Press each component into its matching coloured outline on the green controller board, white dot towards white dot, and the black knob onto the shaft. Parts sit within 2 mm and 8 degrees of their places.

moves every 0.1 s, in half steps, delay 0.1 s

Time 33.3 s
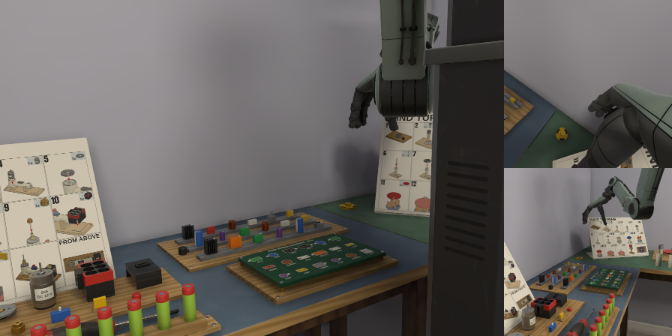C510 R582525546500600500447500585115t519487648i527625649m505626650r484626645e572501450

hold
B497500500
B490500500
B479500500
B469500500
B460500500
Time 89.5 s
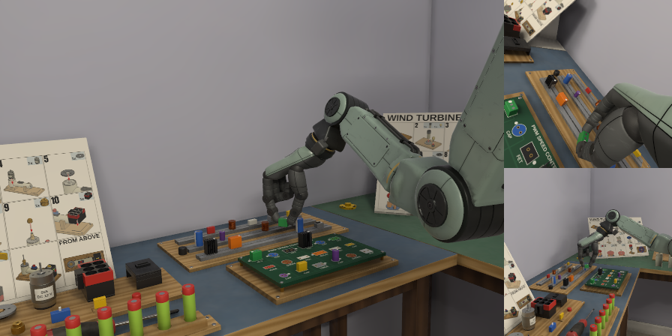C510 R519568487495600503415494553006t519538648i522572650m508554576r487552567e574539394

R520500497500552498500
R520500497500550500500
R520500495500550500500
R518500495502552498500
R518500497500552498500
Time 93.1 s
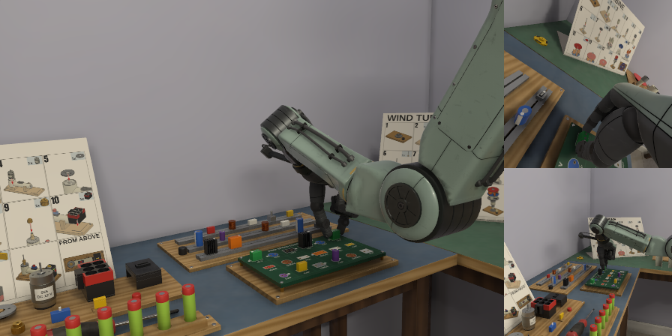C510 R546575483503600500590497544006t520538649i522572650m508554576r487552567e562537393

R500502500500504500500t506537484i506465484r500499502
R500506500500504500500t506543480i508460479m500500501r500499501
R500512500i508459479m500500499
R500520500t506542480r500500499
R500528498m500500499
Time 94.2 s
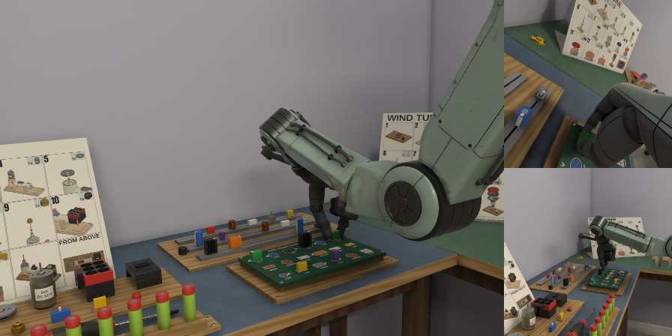C510 R546576483503600502591496541004t519540648i521572650m508554576r487552567e561536393

R500504500
R500498500
R502496500
hold
R500498500
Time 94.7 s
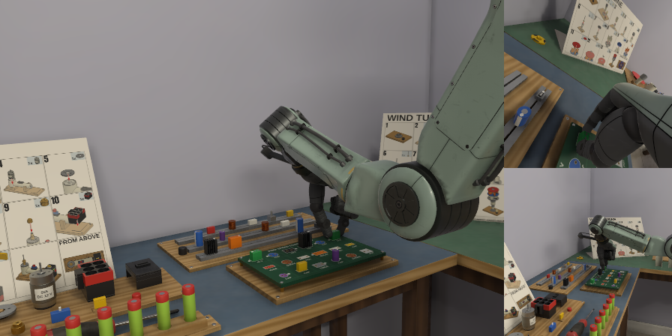C510 R546575483503600500591497542004t519539648i522572650m508554576r487552567e561537394

hold
Rt504532487i506468485
Rt501511497i502488497
R500500500t500499500i501500500
Ri501500500
Ri500500499
Rt500500499i499500499
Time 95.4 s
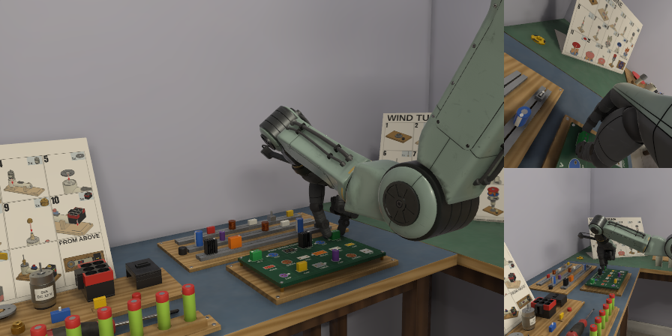C510 R546575483503600500591497542008t519536648i522574650m508554576r487552567e561536394

R500498500t500498500i499502500
R500492500t500495500i499506500m500499503r500498503
R498484502i499506500m500500505r500497507
R491474511500494500500t500498500i499503500m500497507r500497508
R482466525500484500500m500499508r500499507
R474470536500472500500m500501505r500500505
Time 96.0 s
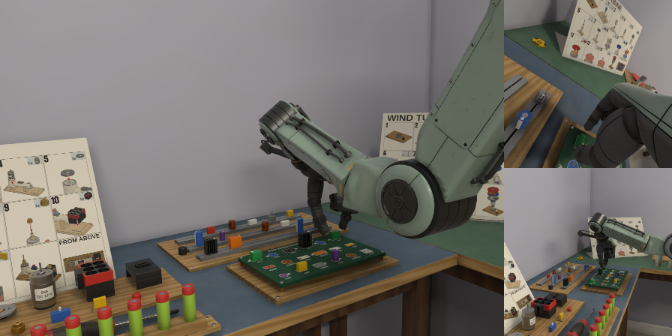C510 R545572484503600500590497544015t519532648i520580650m508552581r487549574e561536395

R467480544500460500500m500502504
R465488548502450500500m500500503r500500502
R465490550504446500500m500500503
R467492550504446500500
R467496548502446500500
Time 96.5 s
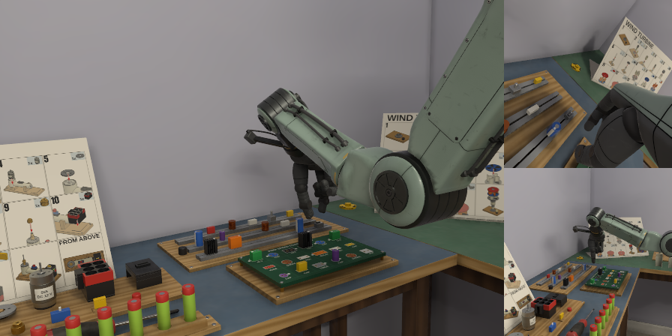C510 R537566496504600502566496575015t519532648i520580650m508552588r487549579e559534398

R467498548502446502500
R467500548504446502500
R469502548504446502500
R467504548502446502500
R467506548502446502500
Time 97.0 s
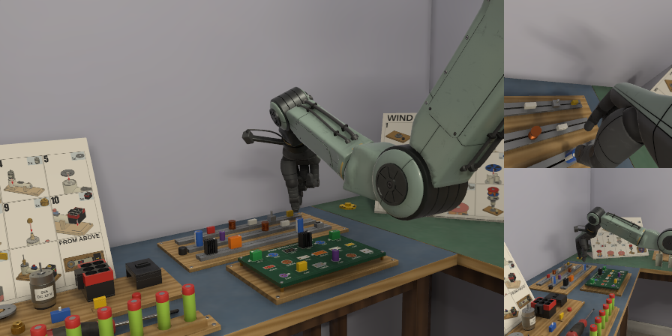C510 R527566510502600505521495598015t519532648i520580650m508553589r487549580e561532402

R467508550504446504500
R467510550504446504500
R467514548502448504500
R469520546502456504500
R473526542502468502500
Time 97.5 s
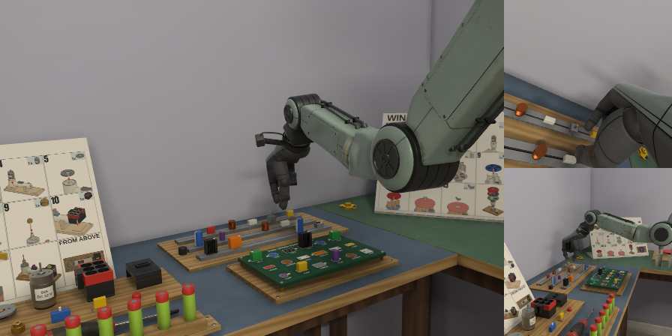C510 R518568523498600505471494595015t519532648i520580650m508553589r487549580e563524413

R484528527502482502500
R493524512
R498516502
hold
hold
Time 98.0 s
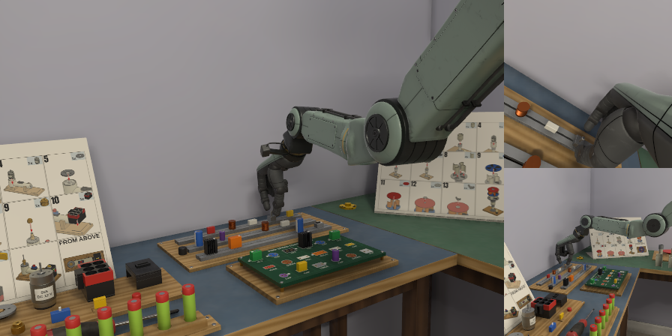C510 R514574530496600506456493590015t519532648i520580650m508553589r487549580e562517421

R500502500
hold
R500508500
R500516500i500499500
R500518500t500504500i500496500
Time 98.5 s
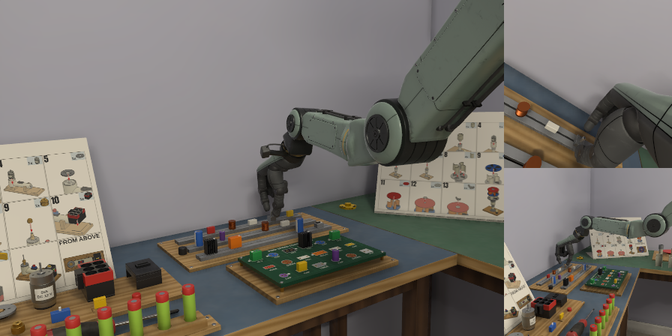C510 R514575530496600506456493590015t519532648i520580650m508553589r487549580e562517420

R500516500
Ri500495500
Rt500503500i500495500
Ri500495500
Rt500503500i500495500
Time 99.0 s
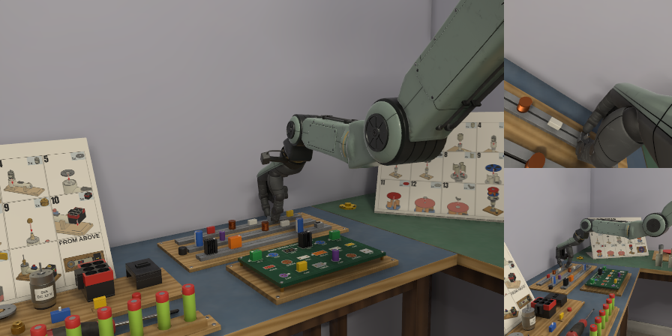C510 R514578530496600506456493590009t519536648i521575650m508553589r487549580e562517421

R500494500t500503500i500495500
R500484498t500501500i500497499
R507468490t501506498i501493497m500500498r500500498
R513456479t501511497i502489496m500500496r500500496
R524460463t502512496
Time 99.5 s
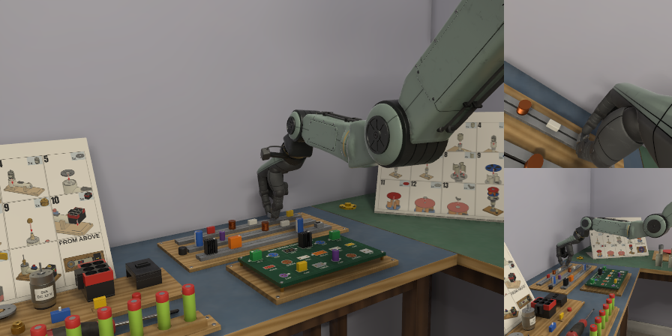C510 R514575529496600506456493590005t519537648i521570650m508553589r487549579e563518419

R533468450t501512497i502489497m500500496r500500497
R542478440m500500496r500500497
R548484431i502488496m500500496r500500497
R553490423m500500496r500501497
R555494417m500500496r500501497
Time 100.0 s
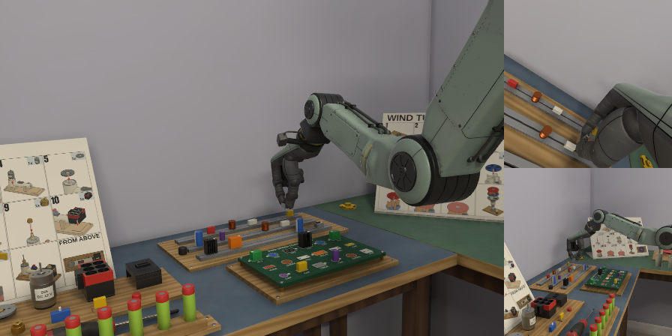C510 R524566515496600507456492590003t519539648i522570650m508553582r487549573e569531406

R559500413
R559506411t502512497m500501497r500501497
R559508411
R559510411
R561512412m500500499r500501498
